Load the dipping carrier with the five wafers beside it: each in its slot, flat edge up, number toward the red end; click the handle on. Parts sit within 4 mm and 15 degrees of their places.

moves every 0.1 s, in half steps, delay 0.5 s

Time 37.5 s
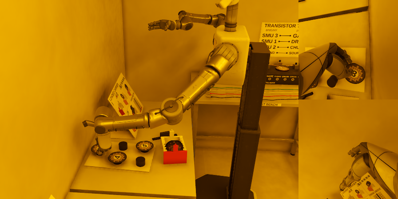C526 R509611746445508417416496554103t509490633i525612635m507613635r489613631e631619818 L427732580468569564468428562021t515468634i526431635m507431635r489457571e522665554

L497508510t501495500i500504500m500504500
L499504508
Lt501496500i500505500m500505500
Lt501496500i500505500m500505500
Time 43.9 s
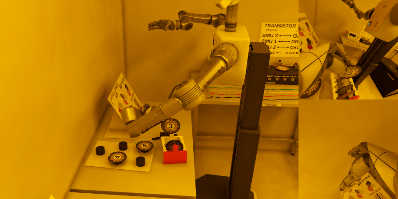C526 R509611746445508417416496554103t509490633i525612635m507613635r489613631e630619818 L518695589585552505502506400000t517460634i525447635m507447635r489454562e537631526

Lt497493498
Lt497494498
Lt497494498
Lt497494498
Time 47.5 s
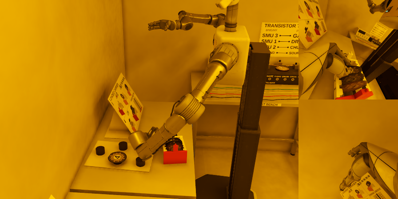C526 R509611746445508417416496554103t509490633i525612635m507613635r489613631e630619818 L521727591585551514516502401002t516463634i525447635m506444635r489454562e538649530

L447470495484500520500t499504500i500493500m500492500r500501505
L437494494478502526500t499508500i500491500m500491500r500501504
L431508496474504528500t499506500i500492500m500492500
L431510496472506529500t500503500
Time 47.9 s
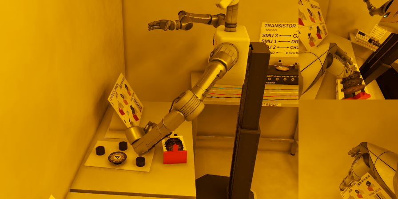C526 R509611746445508417416496554103t509490633i525612635m507613635r489613631e630619818 L517719591585551515516502401008t516465633i526440636m506442635r489455562e537645529

L431510496473508531500
L429510496473508531500
L430510498472508529500
L430512498472510529500
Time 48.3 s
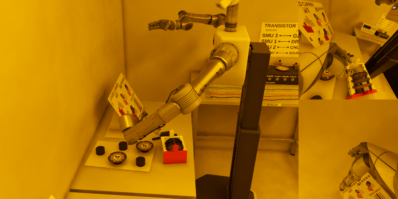C526 R509611746445508417416496554103t509490633i525612635m507613635r489613631e630619818 L504714589575566506515491402022t515470634i525431635m507431635r489457570e534637529

L428512498472512529500
L428512500472514529500
L428512502472516529500
L430514502472518527500
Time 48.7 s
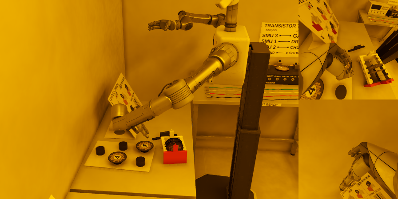C526 R509611746445508417416496554103t509490633i525612635m507613635r489613631e630619818 L490717588562578490514476404027t515471634i526428635m507428635r489457571e527634534

L430514502474518526500
L430514502476520526500
L434518502478520524500
L442524503480520522500
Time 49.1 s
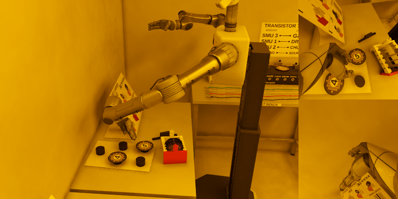C526 R509611746445508417416496555103t509490633i525612635m507613635r489613631e630619818 L471721586541585466513458410027t515471634i526428635m507428635r489457571e518632541

L460524502485516515500
L482522502493510509500
L496514500
L502506498
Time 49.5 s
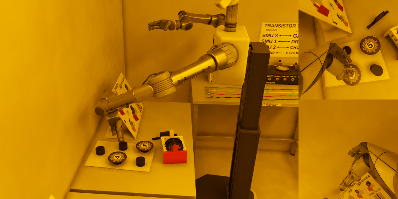C526 R509611746445508417416496555103t509490633i525612635m507613635r489613631e631619818 L455724586520582447510444418027t515471634i526428635m507428635r489457571e510631551

L502500498500500502500
hold
hold
L504514502
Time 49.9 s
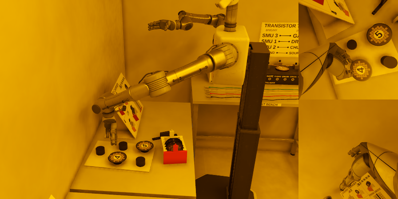C526 R509611746445508417416496554103t509490633i525612635m507613635r489613631e631619818 L446728586508578438508438422027t515471634i526428635m507428635r489457571e505633558

L504530504500502500500
L504546504
L504554500
L503546492
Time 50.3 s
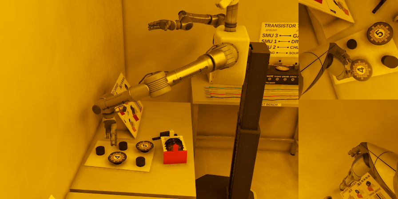C526 R509611746445508417416496554103t509490633i525612635m507613635r489613631e631619818 L446729586507578438509438422027t515471634i526428635m507428635r489457571e505633559

L503530486t500498500i500501500m500501500
L505516486t501495500i500505500m500505500
L505508488
Lt501496500i500505500m500505500
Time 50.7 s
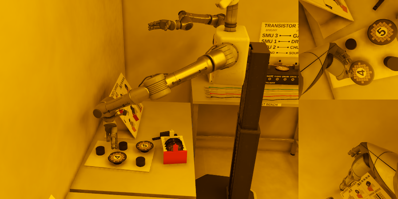C526 R509611746445508417416496554103t509490633i525612635m507613635r489613631e631619818 L446735587506578438508438422027t515471634i526428635m507428635r489457571e505637561

Lt501497500i500505500m500505500
Lt500497500i500505500m500505500
Lt501497500i500505500m500505500
Lt501496500i500505500m500505500
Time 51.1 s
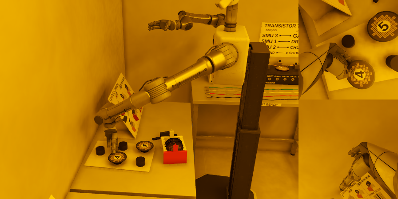C526 R509611746445508417416496554103t509490633i525612635m507613635r489613631e631619818 L447743584506578438508438422021t516468634i526431635m507431635r489457571e505642562

Lt500501500i500505500m500505500
L502498498i500501500m500505500
Lt500498499i499502499m500500499
Lt501491498i499503499m500501499r500500499
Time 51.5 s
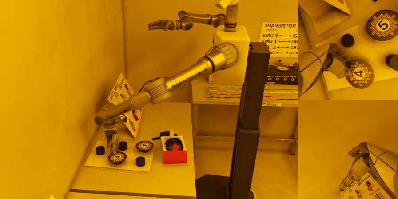C526 R509611746445508417416496554103t509490633i525612635m507613635r489613631e631619818 L447743584506578438508438422012t516465634i526436635m507436635r489457571e506643562

Lt501489498m500501499r500500497
L502488500t501491498m500503499
L502474500t500493498i499504498r500500497
L502450500t500494498i499505498m500504498r500500497
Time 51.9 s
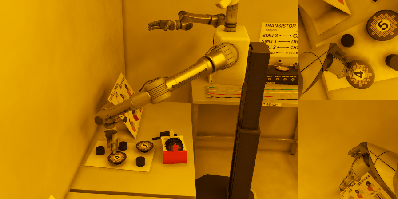C526 R509611746445508417416496554103t509490633i525612635m507613635r489613631e631619818 L447743584506578438508438422008t516466634i526440636m507442636r489457571e506643562

L504430498t500495499r500500497
L506420497506502503500t499496499i500501500r500500497
L510426497513504507500t499497499r500499497
L516446495523506510500t499497499i500501500
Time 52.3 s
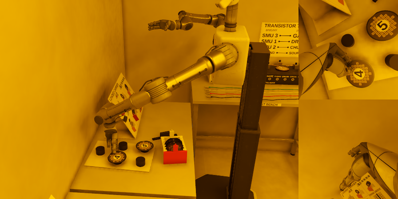C526 R509611746445508417416496554103t509490633i525612635m507613635r489613631e631619818 L447742584506578438508438422003t517461634i525441636m507442635r489457568e506642561

L521466492529506513500t499497500r500499498
L525478492534506517500t499497500r500499499
L527482492536508519500t499497499r500499499
L531482491536508519500t499496499i500503500m500502500
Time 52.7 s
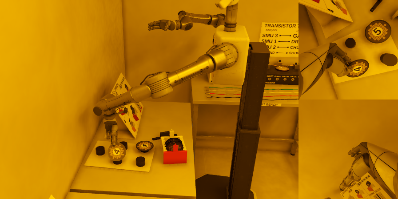C526 R509611746445507417416496554103t509490633i525612635m507613635r489613631e631619818 L447730584505579439508439421000t517458633i525443634m507444634r489456565e507633556

L534480493534506521500t498496499
L536480495534504523500t498496499
L540482494534504523500t498495498m499503499
L544482496534504523500t498494498
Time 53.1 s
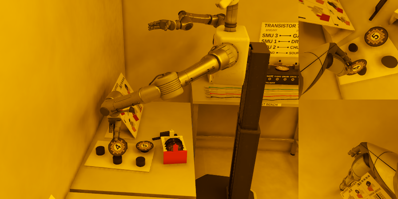C526 R509611746445508417416496554103t509490633i525612635m507613635r489613631e631619818 L451721584492591459509459409000t517458634i525443635m507445634r489455562e517628542

L550480498532502525500t498494498
L556480499531500527500t498494498
L562480501529500530500t498494498
L570480502527498530500t498494498
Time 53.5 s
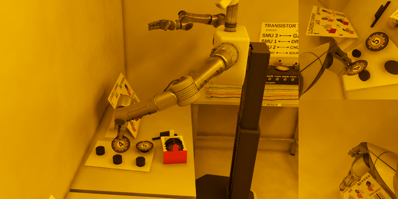C526 R509611746445508417416496554103t509490633i525612635m507613635r489613631e631619818 L457717584476595483510484402000t517458634i526444636m507445634r489454562e532628529

L577480503523496530500t498494498
L589480508519496532500t497494498
L599476511515494535500t497494498
L610476514507492536500t497494498
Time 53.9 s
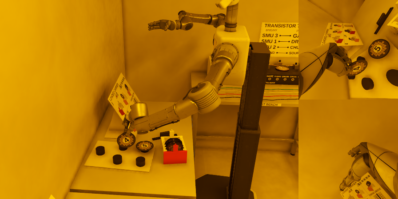C526 R509611746445508417416496554103t509490633i525612635m507613635r489613631e630619818 L465712584461592502509506401000t517458634i526444636m506446634r489454562e551631519

L614476516501492534500t497494498
L616476520493494533500t497494498
L616478522487494531500t497494498
L614480522480494528500t497494498
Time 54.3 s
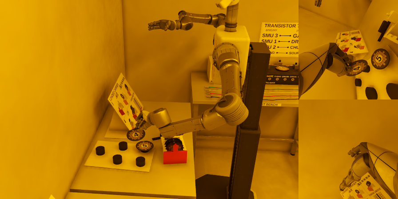C526 R509611746445508417416496554103t509490633i525612635m507613635r489613631e630619818 L483707587440578517506526404000t517458634i526444636m506446634r489454562e577641513

L612482522476496526500t497494498
L604490523474498522500t497494498
L594500520476500520500t497494498
L564510514481500514500t497494498
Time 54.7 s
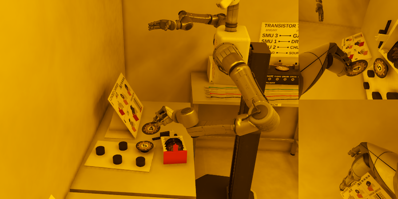C526 R509611746445508416416496554103t509490633i525612635m507613635r489613631e630619818 L506700591422561513504526403000t517458634i526444636m506446634r489454562e612652517

L535518507t497494498
L512518501496502500500t497494498
Lt497494498
L500502498t497494498
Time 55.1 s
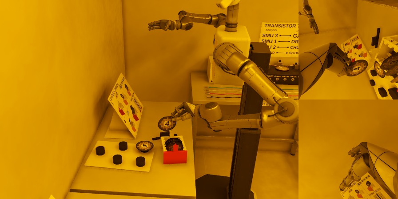C526 R509611746445507417416496554103t509490633i525612635m507613635r489613631e630619818 L528697595412547501504509400000t517458634i526444636m506446634r489454562e642653529

Lt497494498
Lt497494498
L500498498499502494500t497494498
L495498494497506488500t497494498
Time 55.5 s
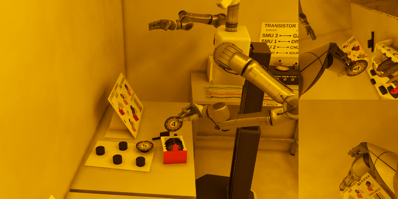C526 R509611746445507417416496554103t509490633i525612635m507613635r489613631e630619818 L535699597409542498503502400000t517458634i526444636m506446634r489454562e655654539

L493500491495508486500t497494498m501502500
L493502491493506487500t497494498
L495502494495504490500t497494498
Lt497494498
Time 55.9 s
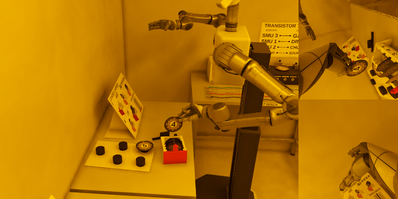C526 R509611746445507417416496554103t509490633i525612635m507613635r489613631e630619818 L535699597410543499503502400000t517458634i526444636m506446634r489454562e655654539

Lt497494498i500503499m499502499
L504498502t497494498
Lt497494498
L502510500t497494498i499502499
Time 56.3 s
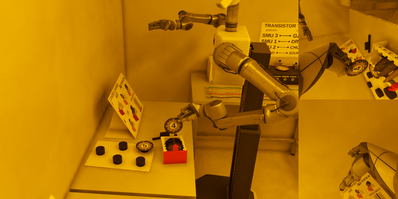C526 R509611746445508417416496554103t509490633i525612635m507613635r489613631e630619818 L534700596414552501498498400000t517458634i526444636m507445635r489454562e642644526

L502526498t497494498
L502552498500502504500t497494498
L502576500503502506500t497494498
L504582502t497494498
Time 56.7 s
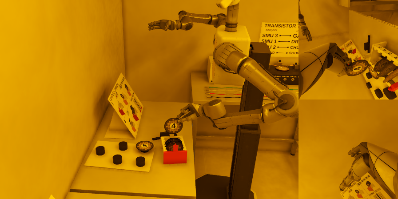C526 R509611746445507417416496554103t509490633i525612635m507613635r489613631e630619818 L534700596415552501497498400000t517458634i526445635m507445635r489454562e640642524

L504576500500500502500t497494498
L502566500t497494498m500503498
L500556500t497494498
L502540498t497494499
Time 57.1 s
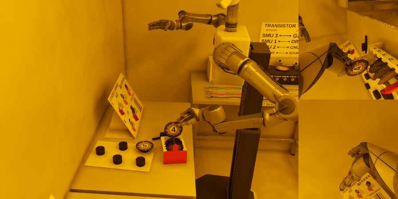C526 R509611746445508417416496554103t509490633i525612635m507613635r489613631e630619818 L534708596414551502497498400000t517458634i526445635m506445635r489454562e643648527

L502526496t497494498m500502499
L502514498t497494498
Lt497494498
Lt497494498
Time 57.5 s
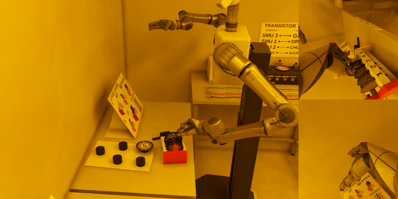C526 R509611746445508417416496554103t509490633i525612635m507613635r489613631e630619818 L534722596413549502497499400000t517458634i526445635m506446635r489454562e649664540

Lt497494498
Lt497495498i500502499
Lt499498500i500501500m500501500
L502502498t500501500i500499500m500499500
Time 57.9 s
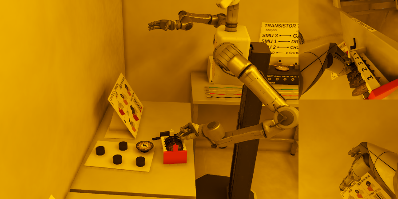C526 R509611746445508417416496554103t509490633i525612635m507613635r489613631e630619818 L534729596413549502497498400000t517458634i526444635m507446635r489454562e649668543

hold
L500500498t500501500i500499500m500499500
L500500500t500502500i500499500m500499500
L500498502t499504500i500497500m500498500
L504494502t499504500m500497500
L510488499t499504500
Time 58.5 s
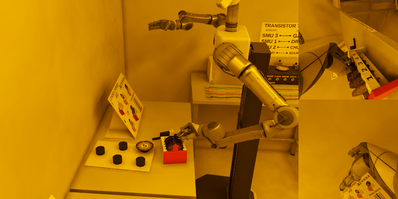C526 R509611746445507417416496554103t509490633i525612635m507613635r489613631e630619818 L534729596413549502497498400000t517459634i526444636m507445635r489454562e649668543

L516470499
L520450500t500501500i500498500m500498500r500501502
L504438500504498500500t500498500m500497500r500501505
L480436500506492499500t500499500i500497500m500496500r500502507
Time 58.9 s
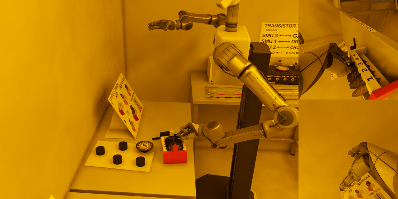C526 R509611746445507417416496554103t509490633i525612635m507613635r489613631e630619818 L534729597413549502497498400002t517461634i526441635m507443635r489454562e649668543

L444452499510486497500t500503500i500494500m500494500r500501506
L412472500512480497500t499507500i500491500m500491500r500501504
L392486500513478493500t499509500i500490500m500490500
L386494500515476487500r500500501
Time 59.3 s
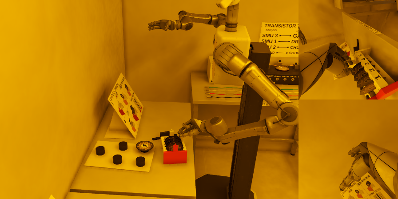C526 R509611746445507417416496554103t509490633i525612635m507613635r489613631e630619818 L538721597413550502497499400008t516464634i526439635m507440635r489455563e651663541

L388496502515474483500r500500501
L392498506514474479500
L402500507512476473500
L414500508509476469500
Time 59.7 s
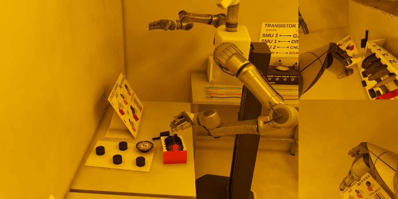C526 R509611746445507417416496555103t509490633i525612635m507613635r489613631e630619818 L524712597415552496508506401019t516467634i526432635m507432635r489457570e639660531

L426502509505478467500
L436504508503480466500
L447504509501480466500
L457506510501482464500
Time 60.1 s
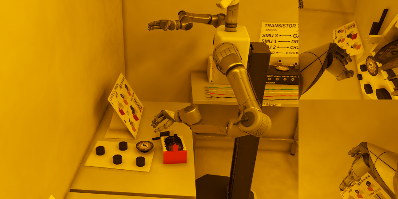C526 R509611746445508417416496555103t509490633i525612635m507613635r489613631e630619818 L503712597423563488525513404029t515472634i526427635m507427635r489457571e604660519

L465508511499484464500
L471508511497484464500
L475508512495484464500
L479510512495484462500
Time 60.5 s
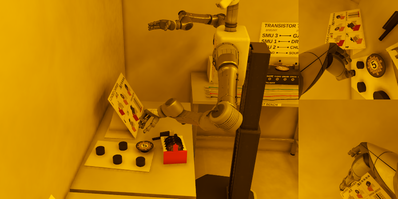C526 R509611746445508417416496555103t509490633i525612635m507613635r489613631e630619818 L485714598445581479545508411029t515472634i526427635m507427635r489457571e574652517

L485512513495484462500
L489512513493484464500
L493514513491484465500
L497514512489486465500
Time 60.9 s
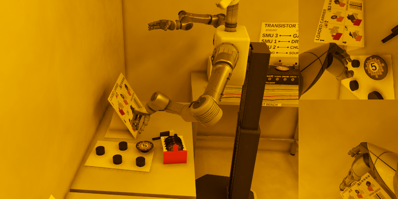C526 R509611746445508417416496555103t509490633i525612635m507613635r489613631e630619818 L479717600468591473555495417029t515472634i526427635m507427635r489457571e554647521

L499516514489486465500
L501516514489486465500
L503520512489486469500
L503524508490488475500
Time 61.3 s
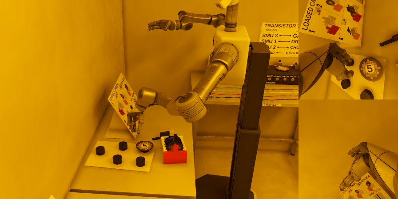C526 R509611746445508417416496555103t509490633i525612635m507613635r489613631e630619818 L476720602497594466561475425029t515472634i526427635m507427635r489457571e540646528

L503524506492492483500
L504520504497496490500
L504512500
L502504498500500500500
